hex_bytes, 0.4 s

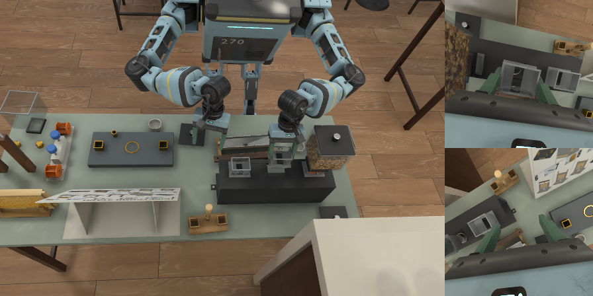R 28 926 562, -6 95 -31, -98 0 20, 81. L 285 953 540, 2 93 -36, -100 2 -2, 65. Base. Camera 1210, 7 86 51, 100 -8 0

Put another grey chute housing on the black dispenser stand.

7C7CB6746756773A5A42B84D8038408208047B976A800800800
